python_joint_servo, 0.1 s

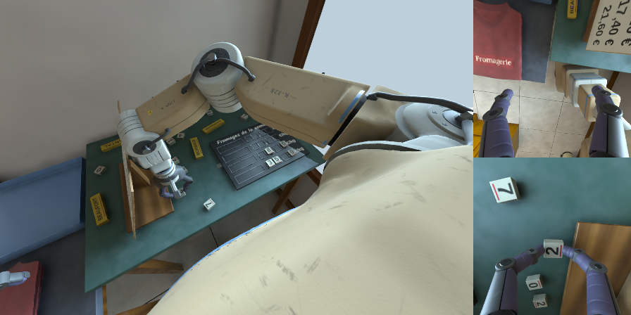R joints 92 -8 -116 72 -65 9 92, 388 -42 895, 0 0 -100, 17 99 0, 25, tips 0 -19 145, 0 23 146. L joints -34 136 57 133 -71 33 -97, 286 294 1126, 0 0 -100, 0 -100 0, 126, tips 0 75 146, 0 -74 147. Torso joints 572. Base. Head -40 54. Camera 74 -45 1432, 45 -38 -81, -64 -77 0
right.servo_j([1.605, -0.137, -2.030, 1.264, -1.128, 0.158, 1.598])
right.gripper.move(0.025)
right.move_thumb(0.000, -0.019, 0.145)
right.move_index(0.000, 0.023, 0.146)
left.servo_j([-0.602, 2.368, 1.000, 2.325, -1.234, 0.575, -1.685])
left.gripper.move(0.126)
left.move_thumb(0.000, 0.075, 0.146)
left.move_index(0.000, -0.074, 0.147)
torso.move(0.572)
base.move(0.000, 0.000, 0.000)
head.move(-0.700, 0.936)

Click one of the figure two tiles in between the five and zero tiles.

right.servo_j([1.687, -0.041, -2.024, 1.446, -1.124, 0.161, 1.579])
right.gripper.move(0.010)
right.move_thumb(0.000, 0.011, 0.128)
right.move_index(0.000, -0.023, 0.118)
left.servo_j([-0.605, 2.369, 1.000, 2.327, -1.232, 0.571, -1.682])
torso.move(0.573)
